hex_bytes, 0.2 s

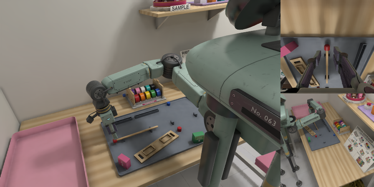R -171 596 654, 13 99 6, -38 0 93, 37. Base. Camera 668, -4 51 86, 100 7 0

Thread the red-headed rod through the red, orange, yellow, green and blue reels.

80D7F884C800800800B04800800800
